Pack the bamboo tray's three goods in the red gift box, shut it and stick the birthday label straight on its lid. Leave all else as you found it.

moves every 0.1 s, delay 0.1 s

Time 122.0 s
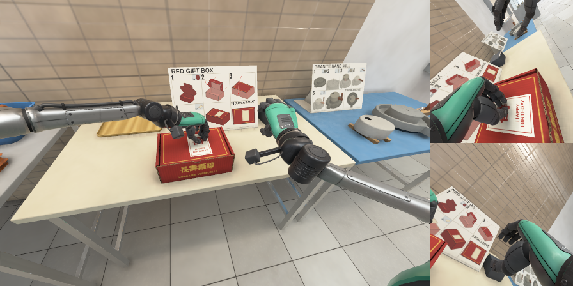C540 R539565357497560580491420560050t515514625i521579626m504580626r488580622l473581610e619561263 L489590361520597517426526438007t515464624i521442625m504442626r488441622l472439609e410530277 E488532

L501500500t501502501
L501495497
L505494483t501502501
L507497470e494473492
L506503474t500499500e497478494
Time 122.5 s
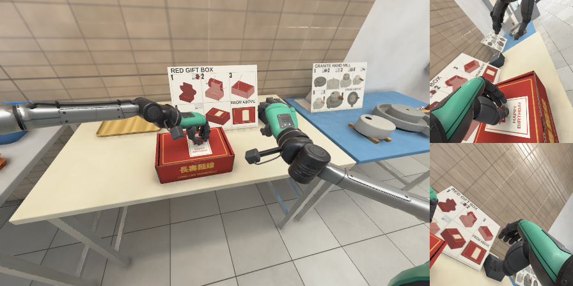C541 R539565356497560580491420560050t515514625i521579626m504580626r488580622l473581610e619561263 L491589355520597517426526438009t515466625i521442625m504442626r488441622l472439609e408524275 E488532

L502507487e499493498
L501509497
L500507501
L500507501t499501500
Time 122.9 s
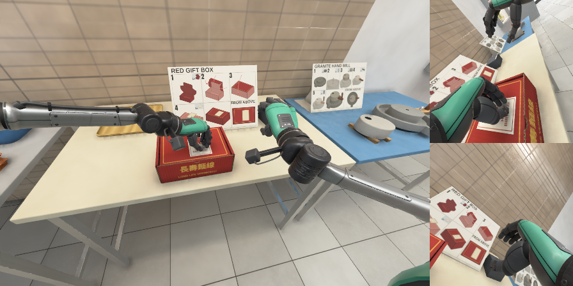C541 R539564357497560580491420560050t515514625i521579626m504580626r488580622l473581610e619561263 L492590352520596517426526438007t516464624i521442625m504442626r488441622l472439609e408522275 E488532

L500505501
L500500501
L499495505
L496491520
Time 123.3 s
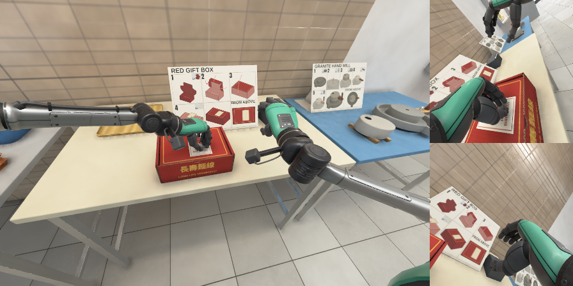C541 R539564356497560580491420560050t515514625i521579626m504580626r488580622l473581610e619561263 L492590352520597517426526438007t515464624i521442625m504442626r488441622l472439609e407522274 E488532

L492491535
L490495542
L490500540
L494505526e514515508
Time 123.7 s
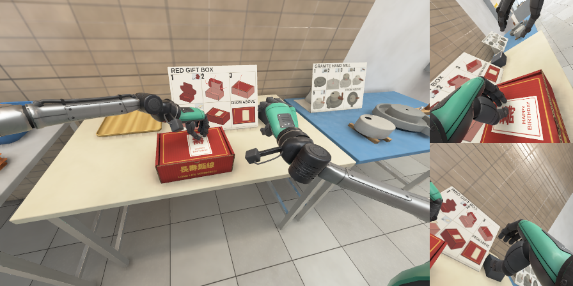C541 R539564356497560580491420560050t515514625i521579626m504580626r488580622l473581610e619561263 L488588367520597516426525438008t515465624i521442625m504442626r488441622l472439609e412533279 E488532

L498508511e507506503
L500507502
L499506499
R500500500
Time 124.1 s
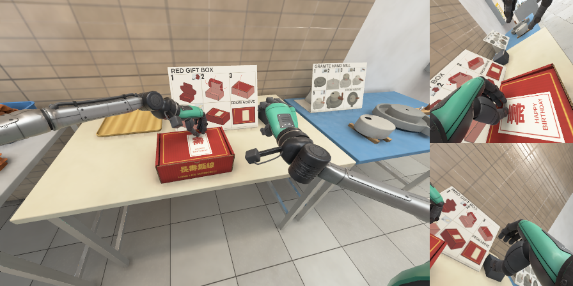C540 R539564357497560580491420560050t515514625i521579626m504580626r488580622l473581610e619561263 L487590370520597517426526438006t515464624i521442625m504442626r488441622l472439609e414535280 E488532

L500506500
hold
hold
L501498500t499506501i500497500m500497500r500498500l500497500
L500490499t499513501i500491500m500492500r500492500l500492500
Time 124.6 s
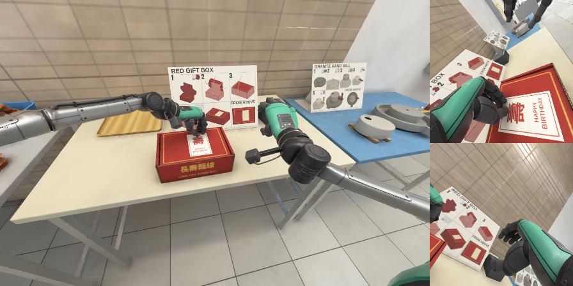C541 R539564357497560580491420560050t515514625i521579626m504580626r488580622l473581610e619561263 L486590370520597517426526438006t515463624i521442625m504442626r488441622l472439609e414535280 E488532

L496478495t500520500i500487500m500487500r500487500l500490500
L489470487t500517500i500484500m500484500r500489500l500487500
L475473476i500487500m500487500r500488500l500487500e470480480
L463481468r500491500l500490500e460483470
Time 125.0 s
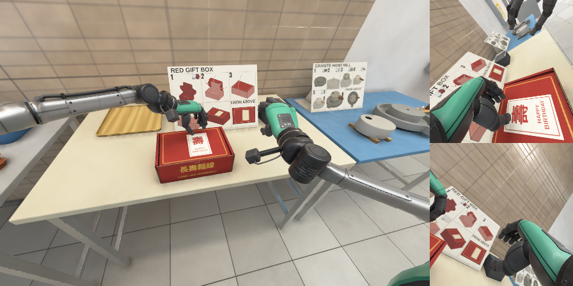C541 R539564356497560580491420560050t515514625i521579626m504580626r488580622l473581610e619561263 L484581367520597517426526438042t515483625i521426626m504426626r488428622l472426610e407528275 E488532

L456486464
L455487463
L455486463
L455486463e466499456
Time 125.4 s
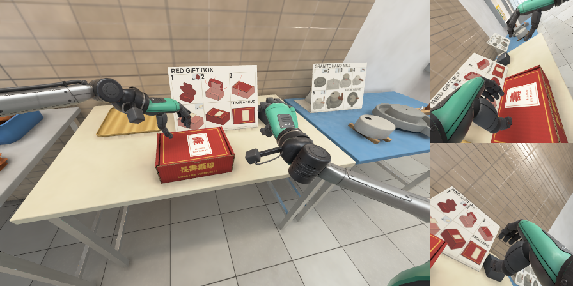C541 R539565356497560580491420560050t515514625i521579626m504580626r488580622l473581610e619561263 L467575352520596518426527438050t515486625i521421625m504421626r488420622l472418610e390526259 E488532

L455486462e470499454
L455487463
L456488464
L459488466
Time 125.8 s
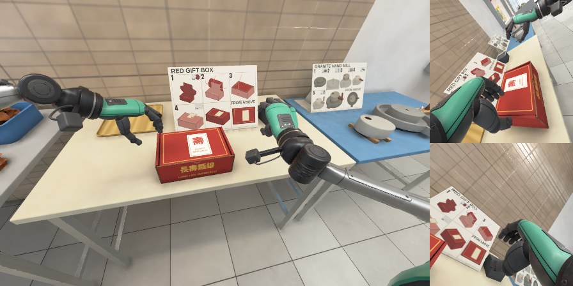C541 R539565357497560580491420560050t515514625i521579626m504580626r488580622l473581610e619561263 L449570337519596518426527438050t515486625i521421625m504421626r488420622l472418610e379527240 E488532

L467490473
L476492481
L488496490
L496499496
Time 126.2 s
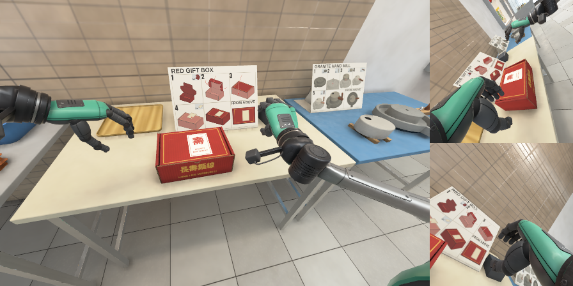C541 R539564357497560580491420560050t515514625i521579626m504580626r488580622l473581610e619561263 L436566327519596518426526438050t515486625i521421625m504421626r488420622l472418610e375529229 E488532

L500500500499500500500
L500500500
hold
hold
